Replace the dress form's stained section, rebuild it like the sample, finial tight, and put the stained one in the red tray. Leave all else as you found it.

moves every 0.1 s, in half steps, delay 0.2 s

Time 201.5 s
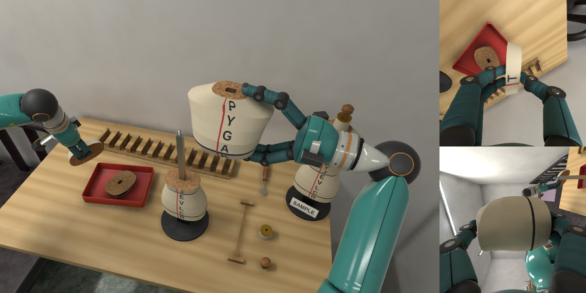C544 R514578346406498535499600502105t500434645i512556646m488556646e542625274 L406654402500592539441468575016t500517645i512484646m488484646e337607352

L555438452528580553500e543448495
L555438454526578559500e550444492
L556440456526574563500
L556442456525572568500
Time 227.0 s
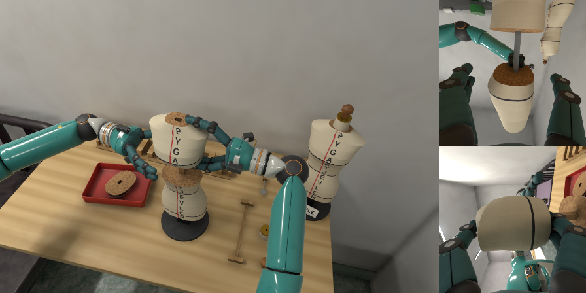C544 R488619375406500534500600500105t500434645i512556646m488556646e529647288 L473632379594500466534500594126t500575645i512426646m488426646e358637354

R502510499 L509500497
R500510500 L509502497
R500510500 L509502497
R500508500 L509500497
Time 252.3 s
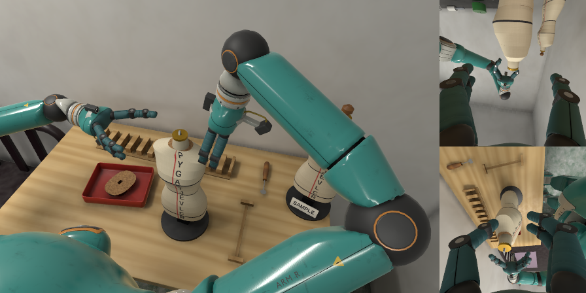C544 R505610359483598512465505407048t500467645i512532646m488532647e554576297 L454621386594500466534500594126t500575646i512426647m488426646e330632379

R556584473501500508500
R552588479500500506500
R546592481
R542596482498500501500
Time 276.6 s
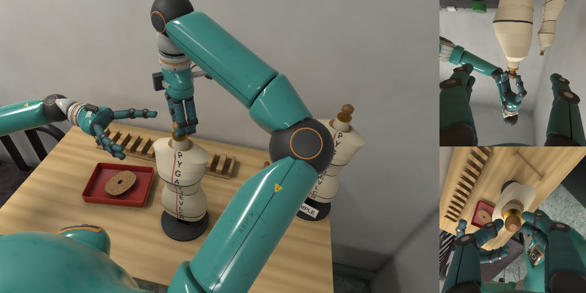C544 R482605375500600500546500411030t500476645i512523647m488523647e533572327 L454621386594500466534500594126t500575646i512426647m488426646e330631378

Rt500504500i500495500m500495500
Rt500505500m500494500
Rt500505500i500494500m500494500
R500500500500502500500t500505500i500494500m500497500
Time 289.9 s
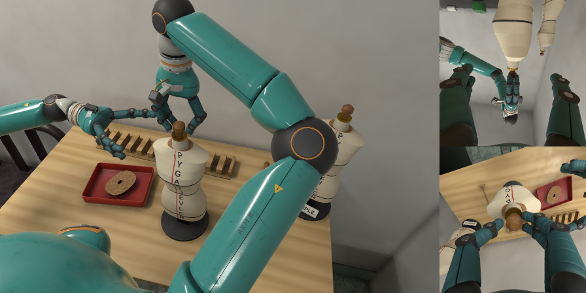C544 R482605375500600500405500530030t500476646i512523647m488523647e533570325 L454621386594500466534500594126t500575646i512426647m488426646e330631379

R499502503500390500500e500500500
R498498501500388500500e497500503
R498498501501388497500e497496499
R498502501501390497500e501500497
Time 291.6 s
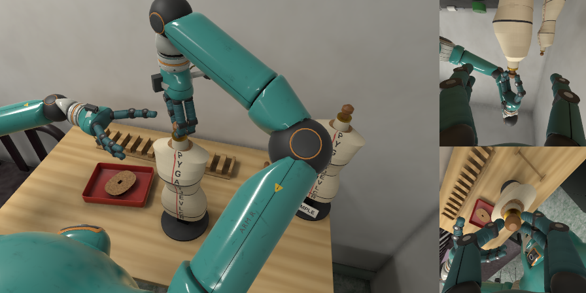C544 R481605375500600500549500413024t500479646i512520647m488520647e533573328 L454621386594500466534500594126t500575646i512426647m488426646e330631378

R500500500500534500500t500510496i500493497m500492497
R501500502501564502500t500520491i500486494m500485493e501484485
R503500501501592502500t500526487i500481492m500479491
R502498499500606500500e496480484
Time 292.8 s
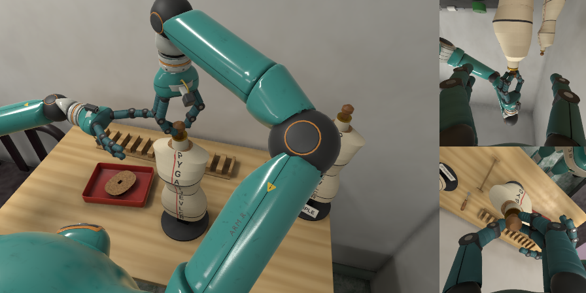C544 R482605375500600500407500464018t500482645i512517646m488517647e530564320 L454621386594500466534500594126t500575646i512426647m488426646e330631378

R499500498500608500500e486476480
R499500498500608500500
R499500498498608501500e485478482
R499500498498606501500
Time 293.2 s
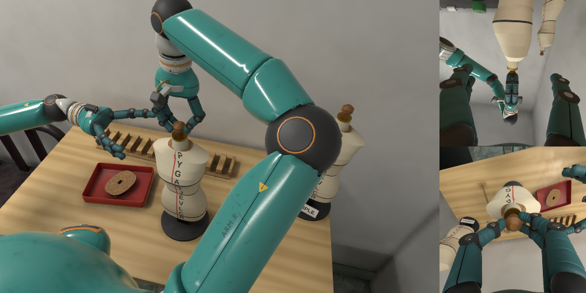C544 R482605375500600500410500544018t500482645i512517646m488517647e528559316 L454621386594500466534500594126t500575646i512426647m488426646e330631379

R497500499500606500500e496494495
R499500498500608500500e503504503
R500500500500608500500e501502502
R499500498498608501500
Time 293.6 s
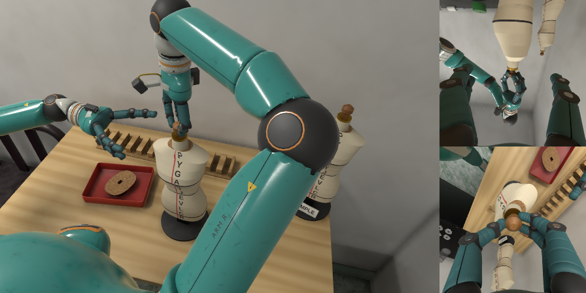C544 R482605375500600500470500595018t500482645i512517646m488516646e526555314 L454621386594500466534500594126t500575646i512426647m488426646e330631378

R497500499498608501500e498500501
R497500499500608500500e503506508
R500500500500608500500
R500498500499608503500e500500500
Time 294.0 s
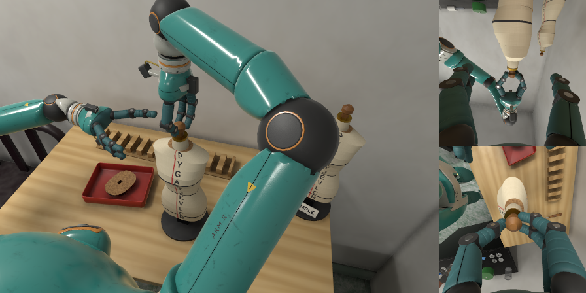C544 R482605375500600500549500587018t500482645i512517646m488516646e525555314 L454621386594500466534500594126t500575646i512426647m488426646e330631379

R498500501499608503500e500502504
R499500503500608500500e501502502
R498500501500608500500
R498500501498608501500
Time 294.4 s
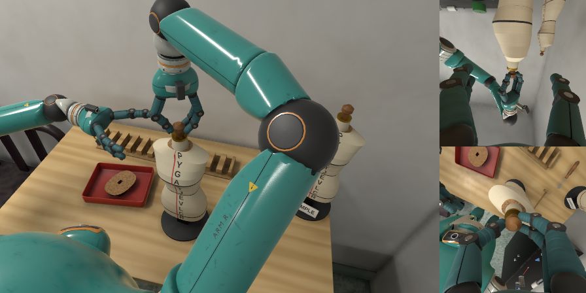C544 R482605375500600500597500524018t500482645i512517646m488516646e526556314 L454621386594500466534500594126t500575646i512426647m488426646e330631379

R500500500498602501500e480480486
R501500502500564500500
hold
hold
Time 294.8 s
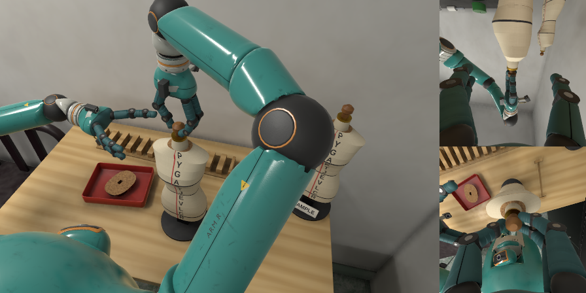C544 R481605375500600500585500447018t500482645i512517646m488516647e523553312 L454621386594500466534500594126t500575646i512426647m488426646e330631378

R500500500500500500500
hold
Rt500519492i500486495m500485494
R499500498500498500500t500507498i500495499m500495499
R500500500500488500500t500499500i500501500m500501500
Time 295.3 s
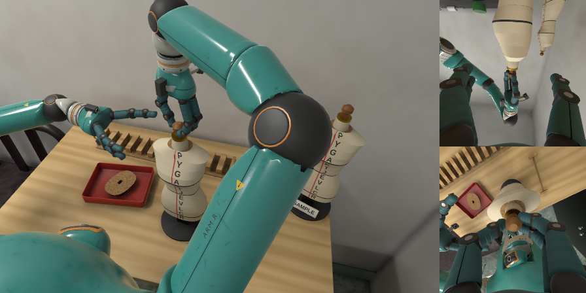C544 R482605375500600500579500439018t500482645i512517646m488516647e522552312 L454621386594500466534500594126t500575646i512426647m488426646e330631379

R500500500500450500500t500498500i500502500m500502500
R502500499500412500500t500497500i500503500m500503500e519518512
R502500499500394500500t500497500i500503500m500503500
R502500499500390500500e516520515
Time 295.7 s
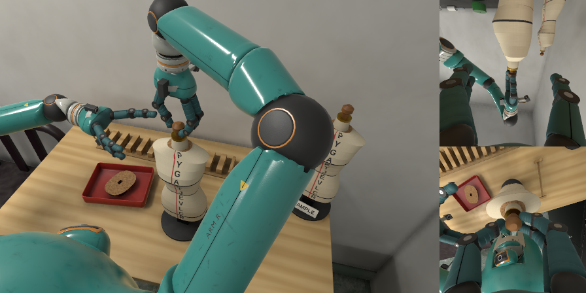C544 R481605375500600500592500461023t500479646i512519646m488518647e523554313 L454621386594500466534500594126t500575646i512426647m488426646e330631378

R502502499500390500500m500503500
R499498498500390500500
R502498499500390500500i500501500e514520514
R502500499500390500500
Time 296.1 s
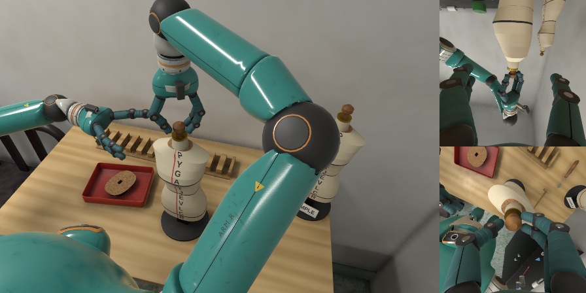C544 R482605375500600500591500542028t500477646i512522646m488522647e527558316 L454621386594500466534500594126t500575646i512426647m488426646e330631378

R502500499500390500500
R503500501502388499500e510520515
R503500501502388499500t500499500
R502500499499390498500
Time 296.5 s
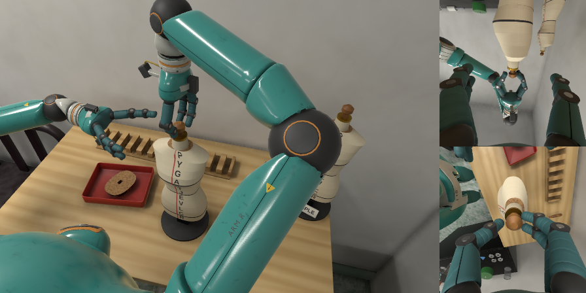C544 R482605375500600500529500596029t500477646i512522647m488523647e531564320 L454621386594500466534500594126t500575646i512426647m488426646e330631378

R503500501499390498500e506520517
R501500502500390500500
R501500502500390500500
R501500502499388498500e502508506
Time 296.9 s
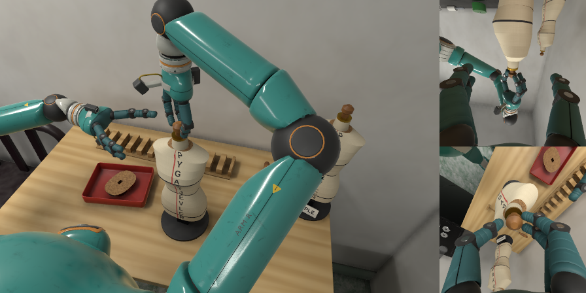C544 R482605375500600500448500585030t500476646i512522647m488523647e533568323 L454621386594500466534500594126t500575646i512426647m488426646e330631378

R499500503499390498500e498500501
R498498501500390500500e497496499
R498500501500388500500e497500503
R500500500502390499500e501498497
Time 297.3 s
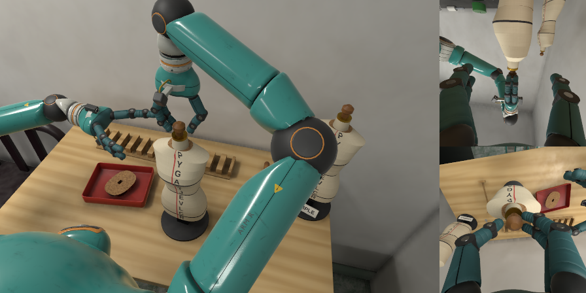C544 R482605375500600500402500519030t500476646i512523647m488523647e533571325 L454621386594500466534500594126t500575646i512426647m488426646e330631379

R501502502499390498500e501504502
R498500501499390498500e497500503
R496500501500388500500e499502503
R498502501500390500500e500500500
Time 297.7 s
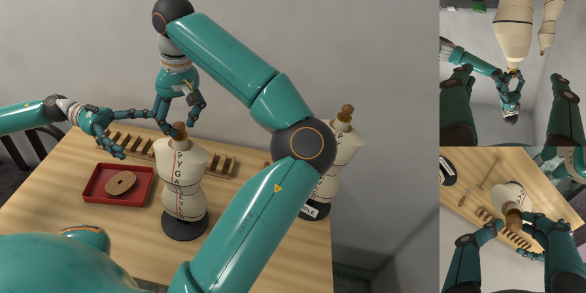C544 R482605375500600500421500439030t500476646i512523647m488523647e533571325 L454621386594500466534500594126t500575646i512426647m488426646e330631379

R500500500502390499500e498498501
R499498498502390499500e499494496
R499500498499390498500
R499500498499396498500e503518514
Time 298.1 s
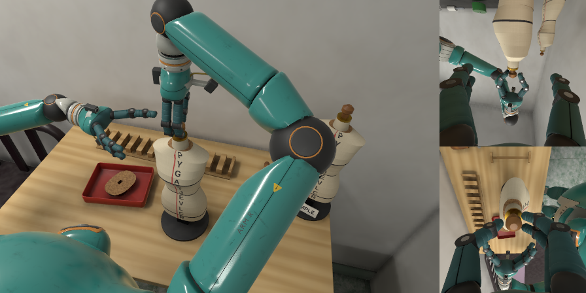C544 R482605376500600500492500400030t500476646i512523647m488523647e533571326 L454621386594500466534499594126t500575646i512426647m488426646e330631378

R500502500500436500500
R500500500500478500500
hold
R498500501500500500500
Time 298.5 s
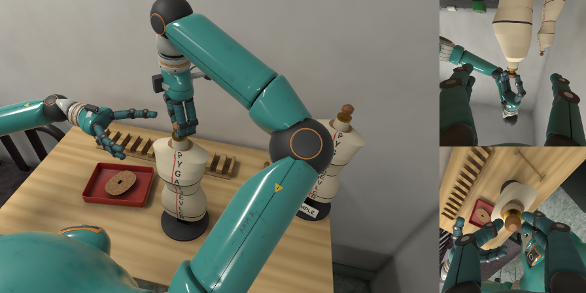C544 R482605375500600500550500413030t500476646i512523647m488523647e533573327 L454621386594500466534500594126t500575646i512426647m488426646e330631379

Rt500505500i500496500m500495500
Ri500495500m500494500
Rt500505500i500495500m500494500
R500500500500502500500t500505500i500495500m500494500
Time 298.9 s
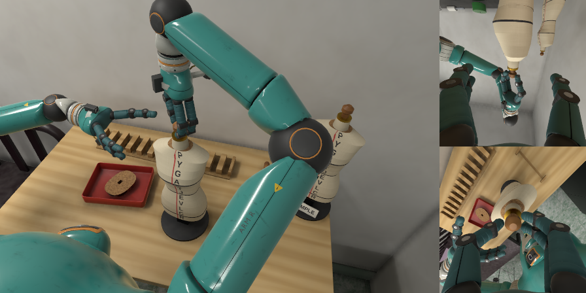C544 R481605375500600500550500414026t500478646i512521647m488521647e533573327 L454621386594500466534500594126t500575646i512426647m488426646e330631379

R500500500500506500500t500502499i500499500m500498499
R500500500500518500500t500511496i500493498m500491497
R500500500500534500500t500520491i500486494m500484493e501492491
R502500499500564500500t500526487i500481492m500479491
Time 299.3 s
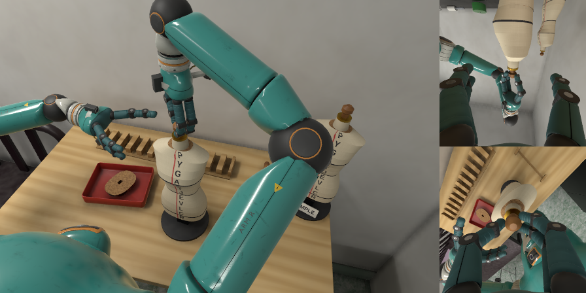C544 R481605375500600500547500412022t500480646i512518647m488518647e533573327 L454621386594500466534500594126t500575646i512426647m488426646e330631379

R502500499500592500500t500525488e497478482
R502498499501606502500i500481492
R502498499501608502500
R500498500500608500500e493478486
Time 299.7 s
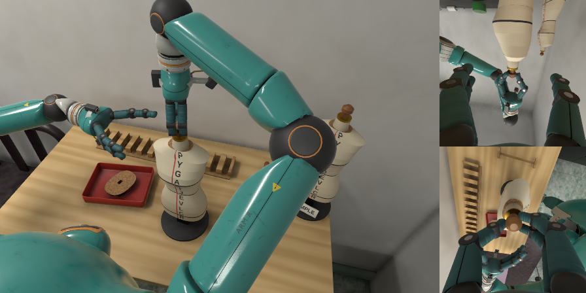C544 R482605375500600500494500400018t500482645i512517646m488517647e533570325 L454621386594500466534500594126t500575646i512426647m488426646e330631379

R500498500500608500500
R500498500500608500500e490474480 Le502498499
R502504499498608501500
R502498499500608500500e489476481
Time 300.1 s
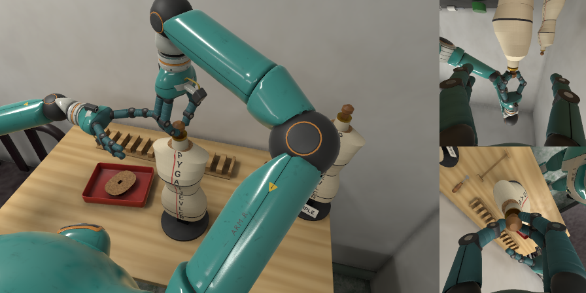C544 R482605375500600500423500436018t500482645i512517646m488517646e531565322 L454621386594500466534499594126t500575646i512426647m488426646e330631378

R501498497500608500500
R499500498500608500500e489478481
R499500498500608500500
R499500498500608500500e484476480
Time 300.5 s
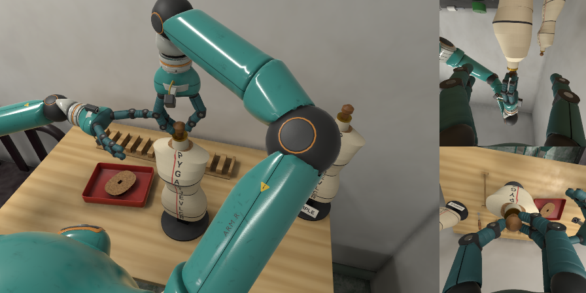C544 R482605375500600500401500513018t500482645i512517646m488517646e529561318 L454621386594500466534500594126t500575646i512426647m488426646e330631379

R499500498500608500500
R499500498500608500500e493490492
R499498498500608500500e500500500
R499500498498608501500e501502502
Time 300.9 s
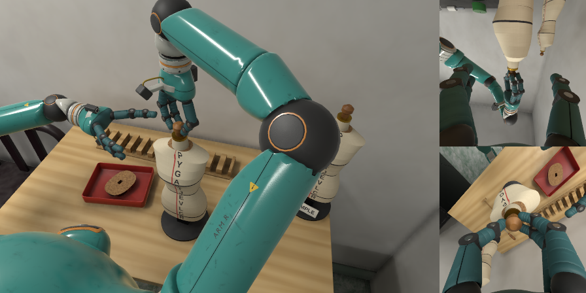C544 R482605375500600500442500581018t500482645i512517646m488517646e526556314 L454621386594500466534500594126t500575646i512426647m488426646e330631379

R499500498498608501500e500502504
R497500499500610500500e499500503
R500500500500490500500e500500500
hold
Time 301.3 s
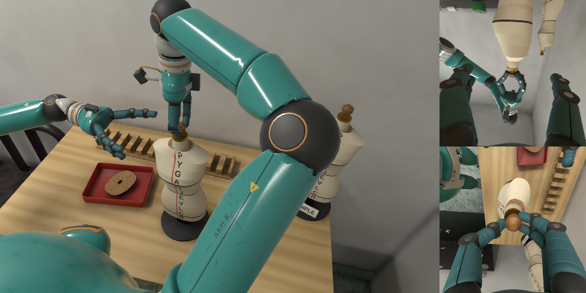C544 R482605375500600500520500598018t500482645i512517646m488517646e526556314 L454621386594500466534500594126t500575646i512426647m488426646e330631379

hold
hold
hold
R499500498500514500500
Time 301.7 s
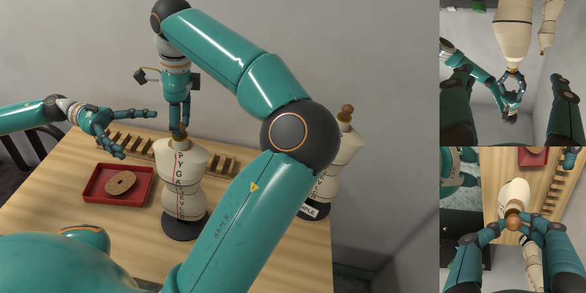C544 R482605375500600500505500600018t500482645i512517646m488516646e526556314 L454621386594500466534500594126t500575646i512426647m488426646e330631378

R499500498500528500500t500527487i500478491m500479491e501502502
R499500498500534500500t500528486m500478491
R500500500498534501500
R500500500498534501500m500477490
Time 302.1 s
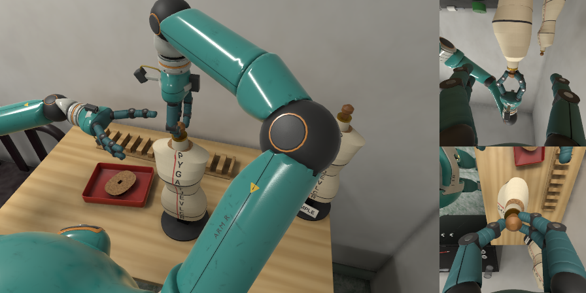C544 R482606375500600501519499598018t500482645i512517646m488516646e526556314 L454621386594500466534500594126t500575646i512426647m488426646e330631379

R500500500500534500500
R499500498500536500500e506506504
R497500499498534501500
R500500500498526501500
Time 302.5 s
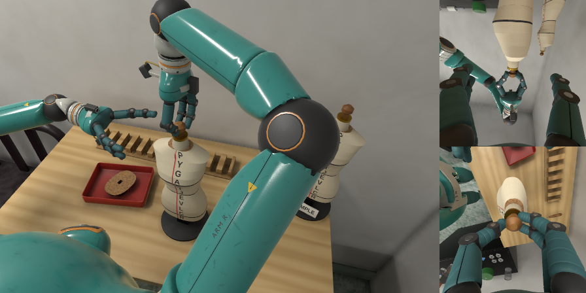C544 R482605375500600501543499590017t500482645i512517646m488516646e526555313 L454621386594500466534500594126t500575646i512426647m488426646e330631379

R499500498500518500500
R499500498500514500500
R499500498500514500500
R499500498500514500500
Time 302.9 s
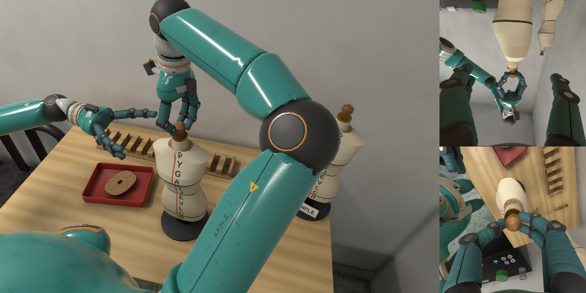C544 R482605375500600500557500582017t500482645i512516646m488517646e526556314 L454621386594500466534500594126t500575646i512426647m488426646e330631379

R499500498498514501500
R500500500498514501500
R500500500500514500500
R499500498500514500500
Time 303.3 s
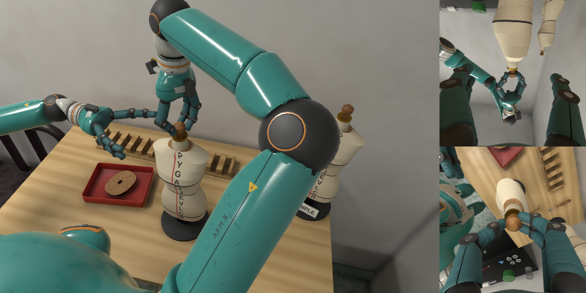C544 R482605375500600500564500577017t500482645i512516646m488517646e526556314 L454621386594500466534500594126t500575646i512426647m488426646e330631379

R499500498500514500500
R499500498498514501500e504506505
R499500498498514501500
R500500500
